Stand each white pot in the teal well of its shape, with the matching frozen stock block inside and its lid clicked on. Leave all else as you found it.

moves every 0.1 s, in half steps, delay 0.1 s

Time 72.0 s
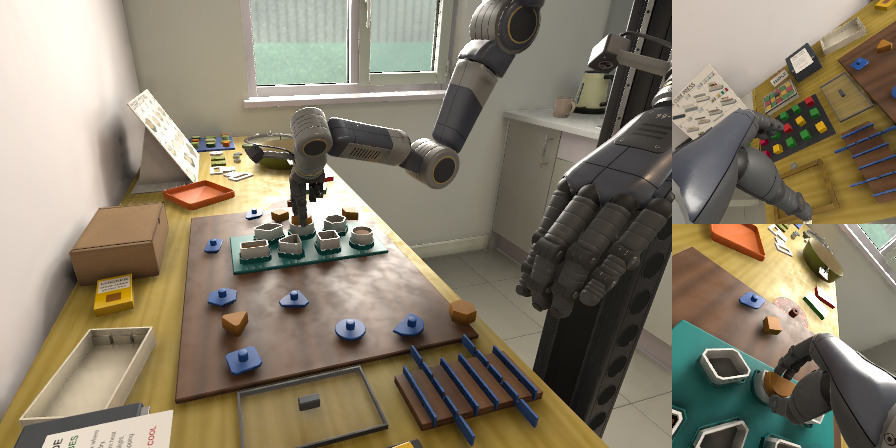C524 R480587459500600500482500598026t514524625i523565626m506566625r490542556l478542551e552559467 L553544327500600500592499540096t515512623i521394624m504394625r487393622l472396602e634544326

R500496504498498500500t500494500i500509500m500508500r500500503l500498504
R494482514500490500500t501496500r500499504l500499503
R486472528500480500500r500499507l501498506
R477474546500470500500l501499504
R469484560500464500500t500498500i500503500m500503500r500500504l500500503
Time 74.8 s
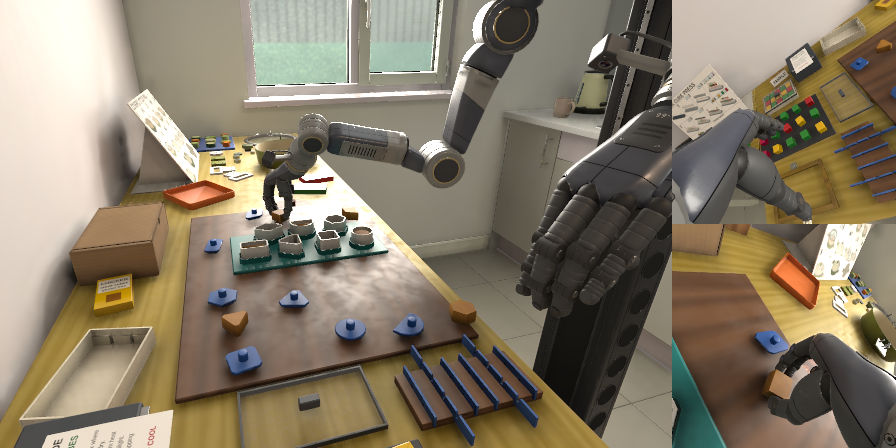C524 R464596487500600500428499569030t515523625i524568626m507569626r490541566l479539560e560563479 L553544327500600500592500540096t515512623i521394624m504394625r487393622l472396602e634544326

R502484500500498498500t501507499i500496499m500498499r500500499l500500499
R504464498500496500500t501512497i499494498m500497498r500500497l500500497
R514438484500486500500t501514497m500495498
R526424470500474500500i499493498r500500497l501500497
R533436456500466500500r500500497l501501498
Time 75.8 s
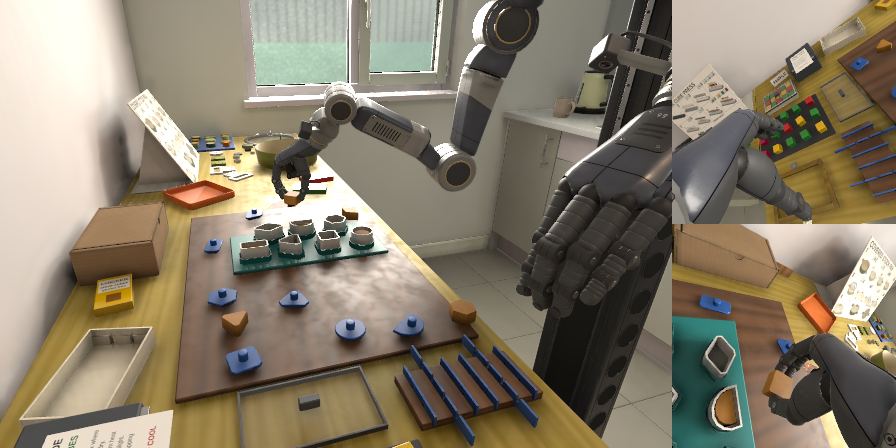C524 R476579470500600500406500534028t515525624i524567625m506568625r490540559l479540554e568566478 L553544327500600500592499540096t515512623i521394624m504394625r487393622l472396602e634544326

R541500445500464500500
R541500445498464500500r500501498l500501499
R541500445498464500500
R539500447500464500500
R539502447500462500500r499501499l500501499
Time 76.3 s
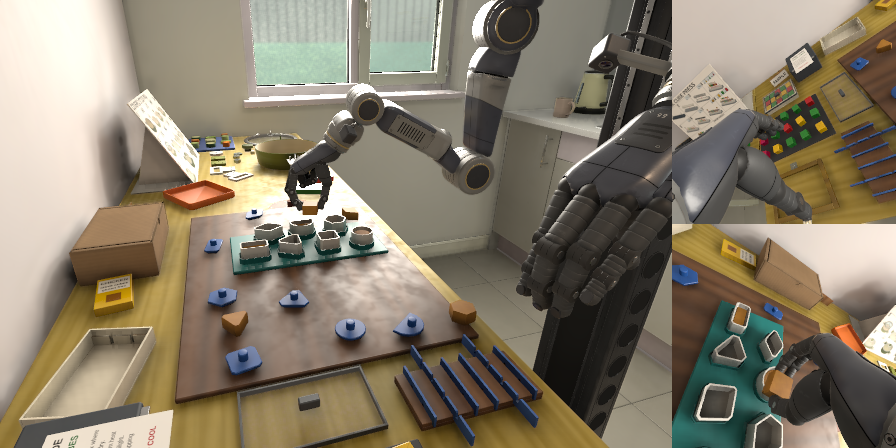C524 R487579454500600500400500500028t515525624i524567625m506568625r490542556l478541552e578567478 L553544327500600500592499540096t515512623i521394624m504394625r487393622l472396602e634544326

R539508447500464500500
R531516460500470500500
R522520474498476500500
R512516488498486498500
R504506498
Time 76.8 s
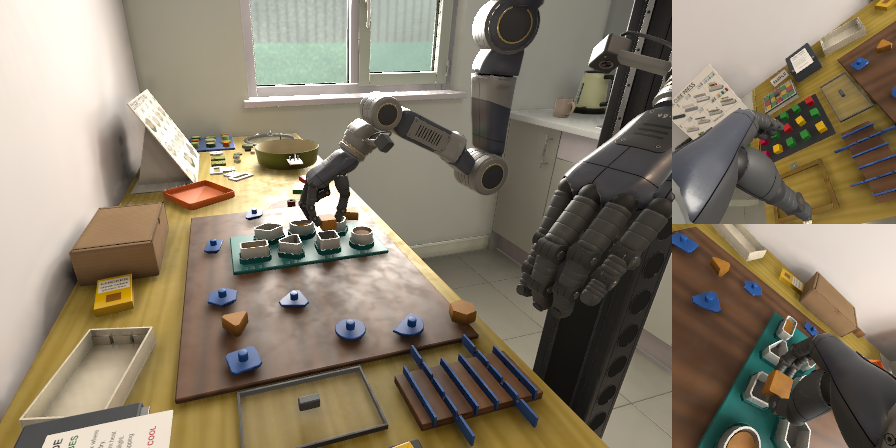C524 R495583443500600500404500472028t515525624i524567625m506568625r490543556l478542551e584567478 L553544327500600500592499540096t515512623i521394624m504394625r487393622l472396602e634544326

hold
hold
R500506502500504500500
R500516502500506502500t501509498i499495499m500496499
R500520500t500503500i500498500m500499500
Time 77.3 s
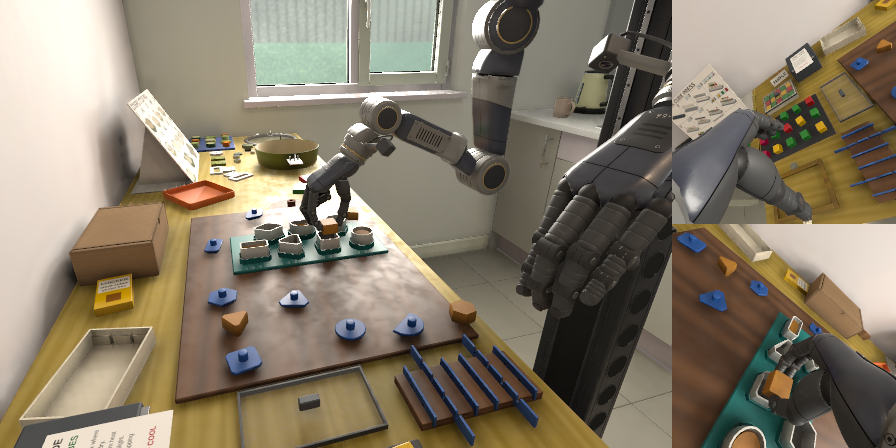C524 R495585443500600500404500473028t515525624i524567625m506568625r490543556l478542551e585567478 L553544327500600500592499540096t515512623i521394624m504394625r487393622l472396602e634544326

R502516500500502500500t500499500i500501500m500501500
R502508502t500498500i500502500m500502500
R502504502t500497500i500503500m500503500
Rt500496500i500504500m500504500
R502498500t500494500i500508500m500507500r500500503l501498504
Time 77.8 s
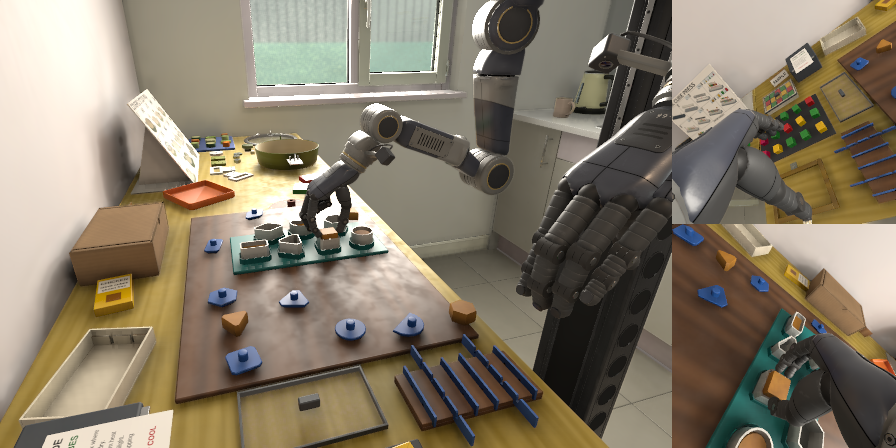C524 R495587443500600500403500474036t514521624i524571626m506572626r490543556l478542551e586567478 L553544327500600500592499540096t515512623i521394624m504394625r487393622l472396602e634544326

R512486492500494500500r500499504l500499503
R524472480500488500500t501497500r500498507l501498506
R541466459500482500500r500499504l500500503
R557470443500478500500t501498500i500501500m500502500r500501503l500500503
R567482437500476500500r500500502l500500502
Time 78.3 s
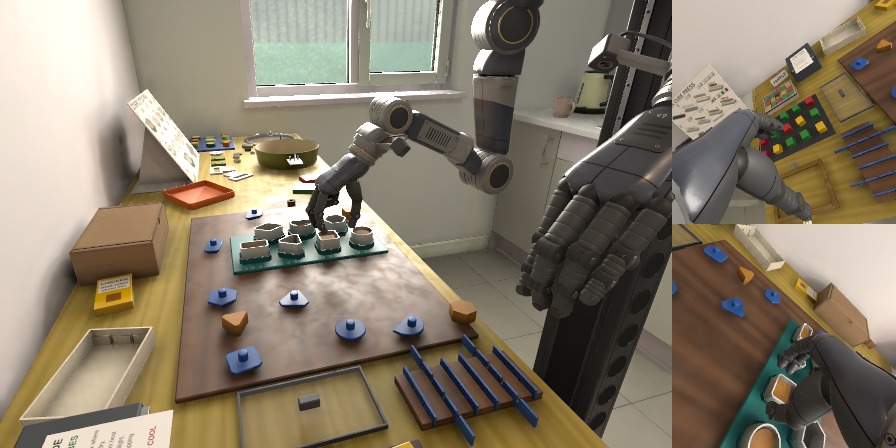C524 R503581434500600501407500462047t515516624i524578626m506578626r490541563l478540557e587567478 L553544327500600500592499540096t515512623i521394624m504394625r487393622l472396602e634544326

R567494437500476500500t500499500m500501500r500500502
R567498435498476500500
R567500435498476498500r500500501l501500501
R565500435500474498500r500499501
R565500435500474500500
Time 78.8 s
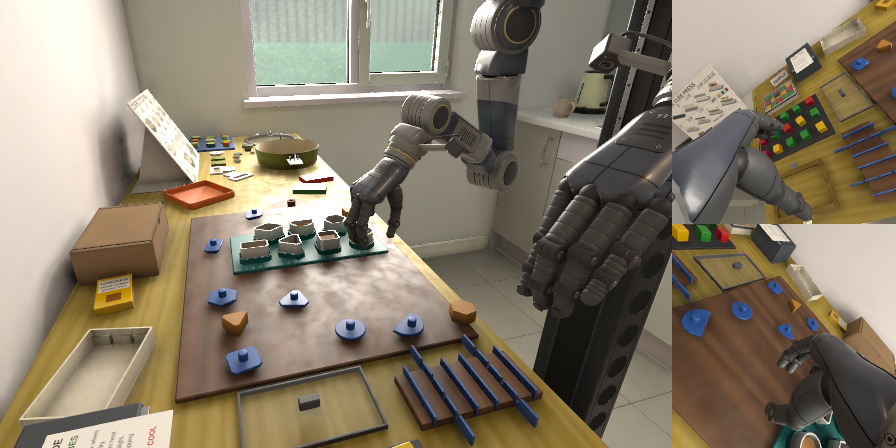C524 R522580416500600500419500442049t515515624i524578626m506579626r490541565l479540559e590567480 L553544327500600500592499540096t515512623i521394624m504394625r487393622l472396602e634544326

R567500435500476500500r500499501
R567500435500476500500
R567504435498476500500l500499500
R565510437498476500500
R565526437500476498500
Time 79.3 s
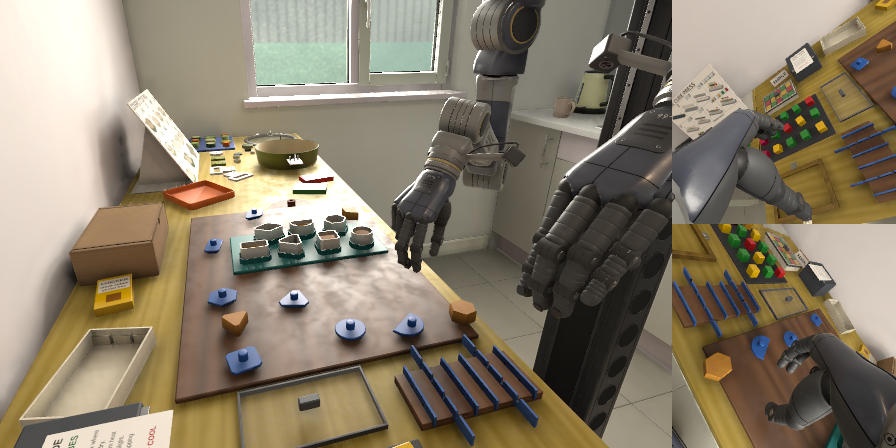C524 R539582398499600500434500425049t515515624i524578626m506579626r490540566l478539559e585567480 L553544327500600500592499540096t515512623i521394624m504394625r487393622l472396602e634544326

R563538441500476498500
R549536455498480500500
R532526472498486500500
R516512488498492500500
R504502498
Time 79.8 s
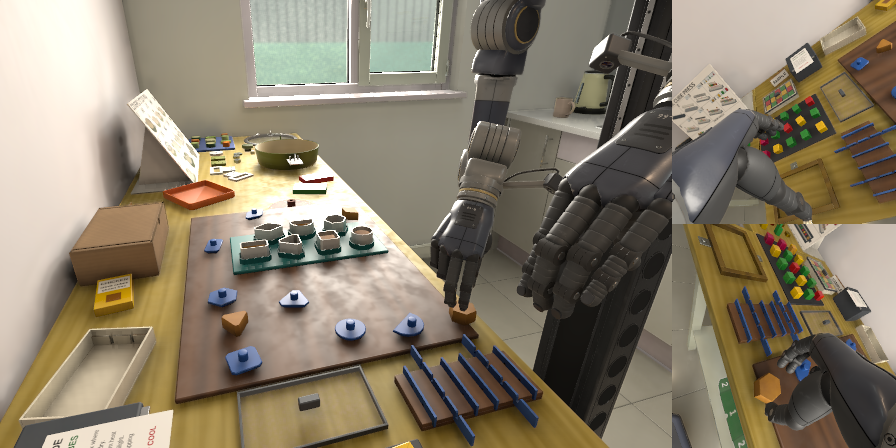C524 R551589387500600501447500415049t515515624i524578626m506579626r490540566l478539559e583567479 L553544327500600500592499540096t515512623i521394624m504394625r487393622l472396602e634544326

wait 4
R500498504
hold
hold
hold
R502512502
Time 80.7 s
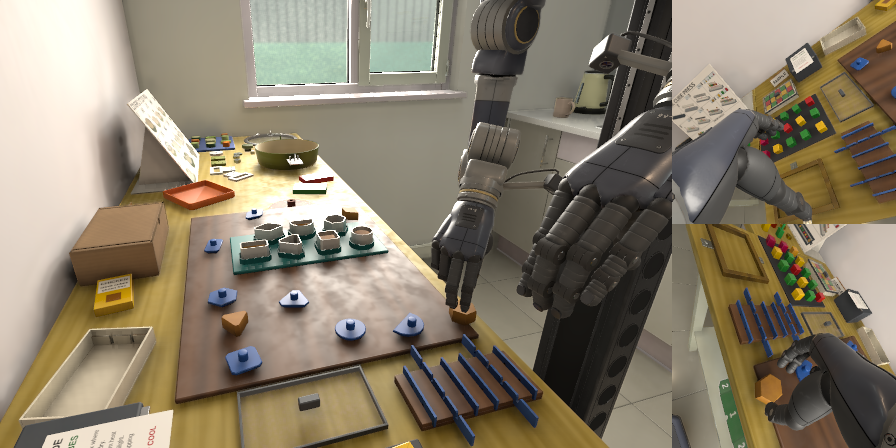C524 R550589387500600500447500415049t515515624i524578626m506579626r490540566l478539559e583567479 L553544327500600500592499540096t515512623i521394624m504394625r487393622l472396602e634544326

R502524502500498500500t500504500i500495500m500495500
R502526504t500505500
R502522504t500505500i500495500m500495500
R502516502t500504500i500494500m500495500
R502508502t500504500i500494500m500495500
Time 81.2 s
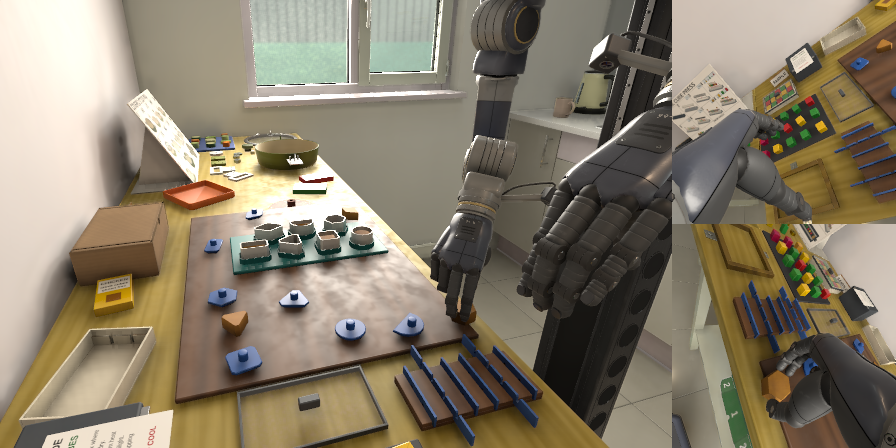C524 R551595387500600500448500415037t515520625i524572626m506573626r490540566l478539559e586567481 L553544327500600500592499540096t515512623i521394624m504394625r487393622l472396602e634544326

R500502502t500504500i500494500m500494500
R500498502t500501500i500498500m500499500
R500484504t500506499i499497499m500498499r500500499
R498464508t500511498i499495499m500497498r500500497l501501498
R484440528500502500500t501513497i499494498m500495498
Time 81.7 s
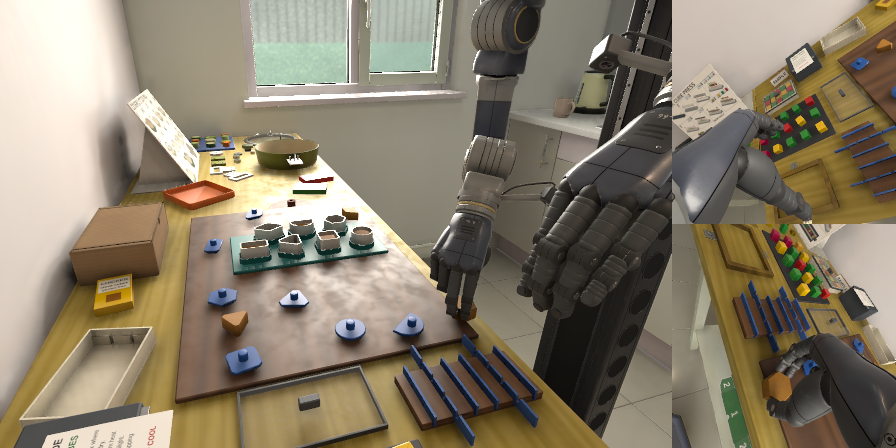C524 R550592387500600500448500415034t515521625i523569626m506570625r490540565l479539559e585567480 L553544327500600501592499540096t515512623i521394624m504394625r487393622l472396602e634544326

R469426550500506500500r500500497l501501497
R455436571500506500500t501512497i500493498m500494498r500500497
R445458585500506500500t501512498l500500498
R443480591500508500500r500500497l500500498
R443494591500508500500
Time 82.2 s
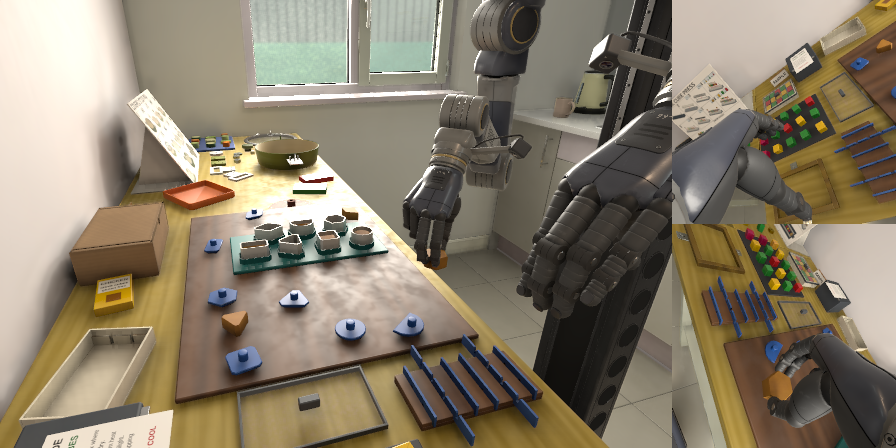C524 R538578406500600500443500418032t515522624i524569625m507570625r490540561l479540555e592567481 L553544327500600501592499540096t515512623i521394624m504394625r487393622l472396602e634544326

R443500589500506500500i499493499r500501497l500501498
R443500589502506500500
R441500589502506500500r500501498l500501498
R441500589500506500500
R443500589500508500500
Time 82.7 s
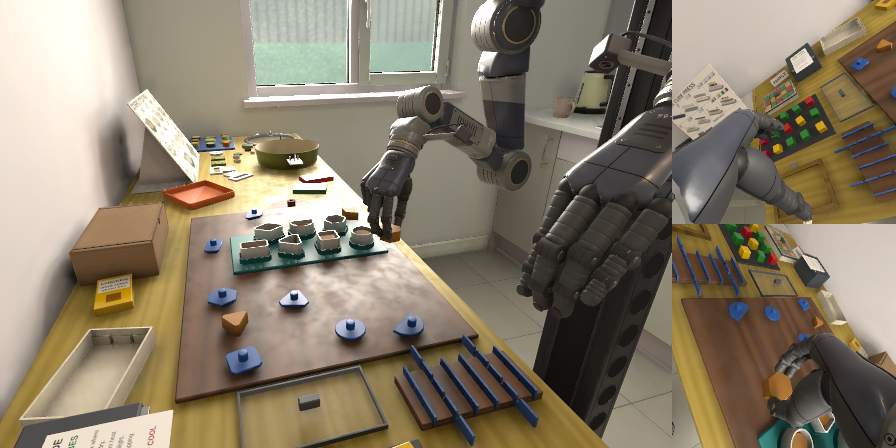C524 R522579430500600500438500422032t515522624i524569626m507570625r490541557l478541552e596566479 L553544327500600501592499540096t515512623i521394624m504394625r487393622l472396602e634544326

R443498589500508500500r500501499l500501499
R443498589500506500500
R443500589502506500500
R443504589502508500500t502513498m499494499r499501499
R445510585500508502500
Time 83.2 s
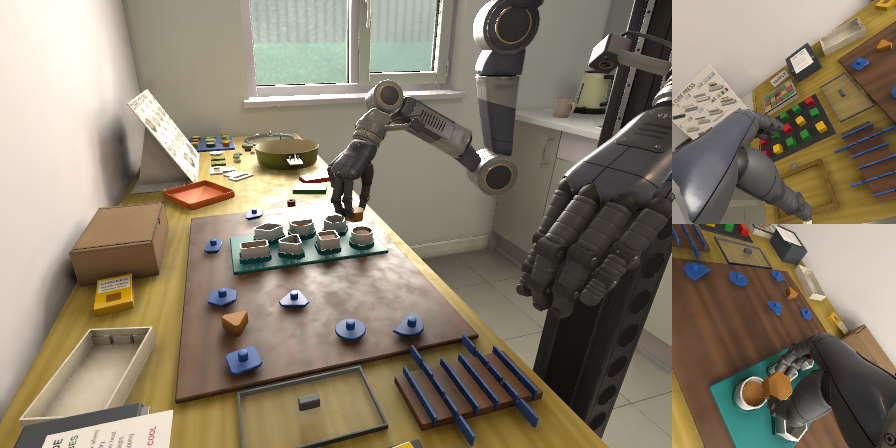C524 R506579454501600500433500426032t515522624i524569626m506570625r490542556l478542551e586567476 L553544327500600500592499540096t515512623i521394624m504394625r487393622l472396602e634544326

R457518567500506502500
R473522546
R488514524
hold
R502498500500502500500
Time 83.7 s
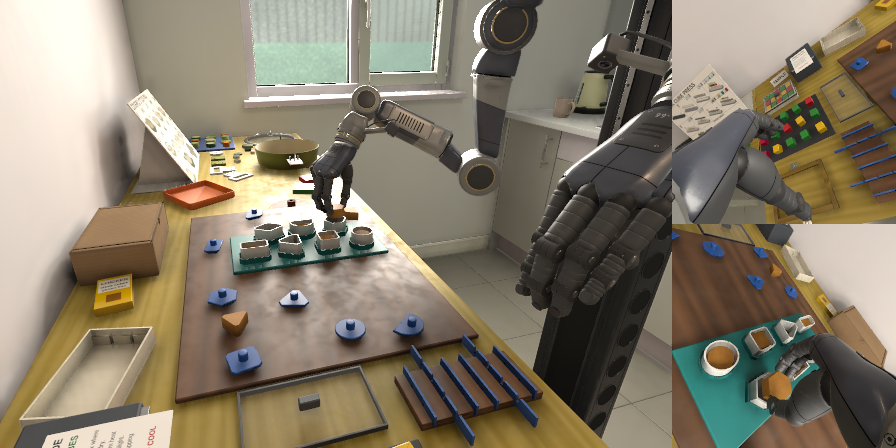C524 R499583465500600500431500428032t516522625i524569626m506569626r489542556l478542551e581567476 L553544327500600500592499540096t515512623i521394624m504394625r487393622l472396602e634544326

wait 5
R502500500
hold
hold
hold
R502508500
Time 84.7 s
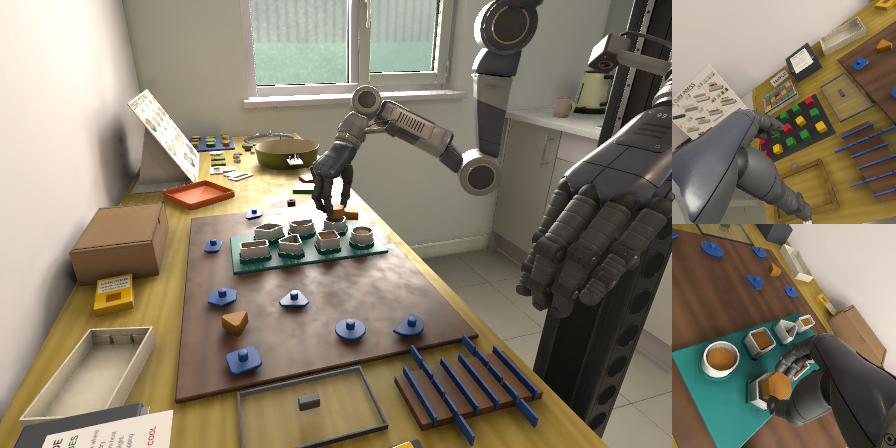C524 R499583464500600500430500428032t516522625i524569626m506569626r489542556l478542551e581567476 L553544327500600500592499540096t515512623i521394624m504394625r487393622l472396602e634544326

R502516500500502500500t500509498i499495499m500496499
R502520500t500503500i500498500m500499500
R502516500t500499500i500501500m500501500
R502510502t500498500i500502500m500502500
R500504502t500497500i500503500m500503500
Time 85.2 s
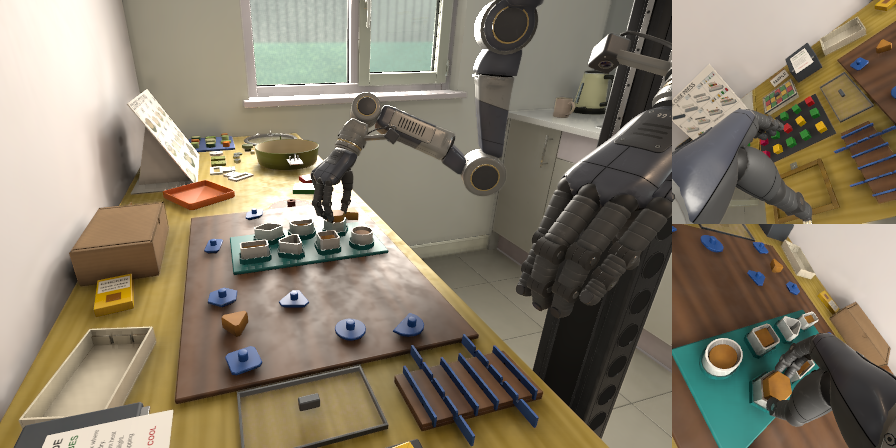C524 R499587464500600500430500429035t516520625i524570626m506571626r489542556l478542551e584567476 L553544327500600500592499540096t515512623i521394624m504394625r487393622l472396602e634544326

Rt500496500i500504500m500504500
R502498504t500493500i500509500m500508500r500500503l501498503
R508488516t500495499r500499504l500499503
R514476532500498500500r501498507l500499504
R521476556500496500500r500500504
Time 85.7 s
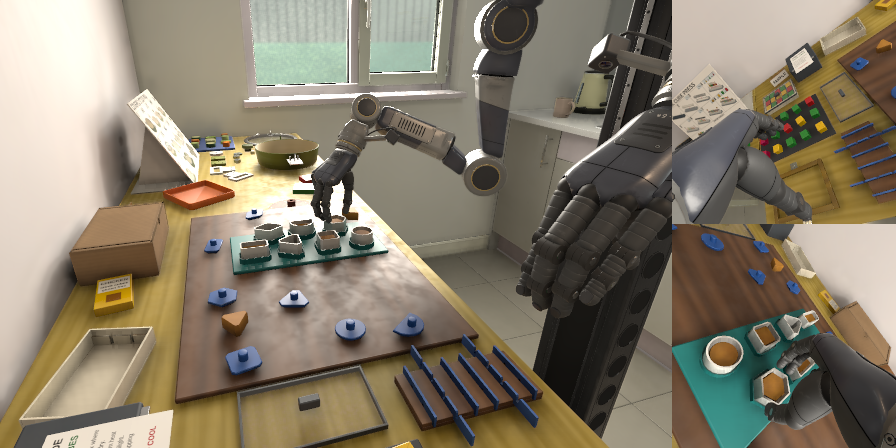C524 R500586466500600500430500429051t515513624i524579626m506579626r490541559l478541554e583567476 L553544327500600500592499540096t515512623i521394624m504394625r487393622l472396602e634544326

R529488576500496500500t500505500i500496499m500496499r500499506l501498505
R533510584500496500500t500506500i499497499m500497499r500500503
R531526582500496500500t500503501i500497500m500497500r500499503
R525530564500496500500t500502500m500499500r500500501
R517524542t500506499i500496500m500496499r500500498l501501499
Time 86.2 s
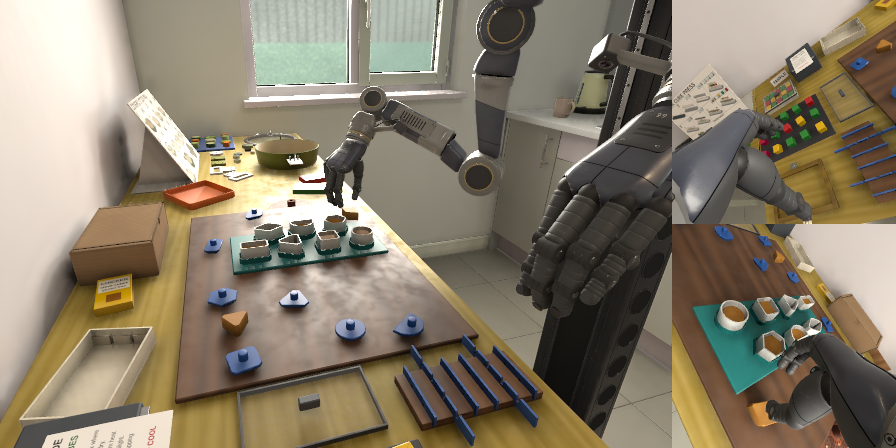C524 R507587486500600500432500426044t515517625i524577625m506576625r490540566l478539559e583567475 L553544327500600500592500540096t515512623i521394624m504394625r487393622l472396602e634544326

R508512520t499500500i500499500m500499500r500500501l501500500
Rr500500501l500500501
Rr500500501
R502500500t500499500m500501500
R502502500
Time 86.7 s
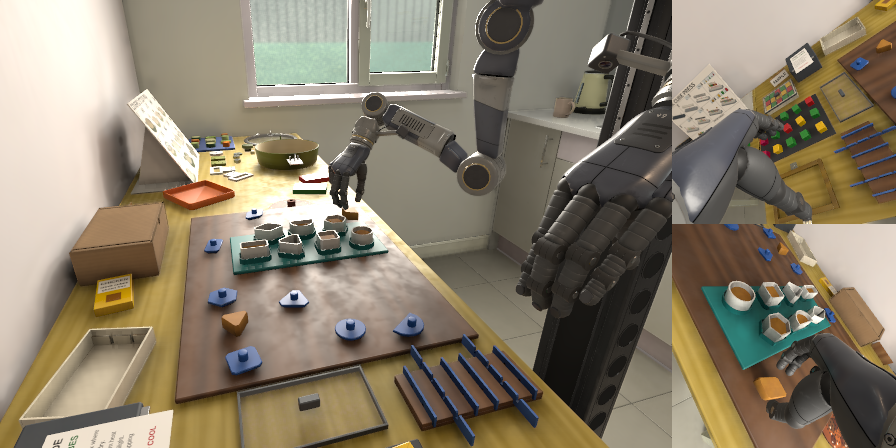C524 R508589490500600500433500426042t515518625i524575625m506575625r490540566l478539560e583567475 L553544327500600500592499540096t515512623i521394624m504394625r487393622l472396602e634544326

R500512502500498500500
R500522502t500505500i500495500m500496500
R500526502m500495500
R502524500t500505500i500494500m500495500
R502516500t500504500i500494500m500495500
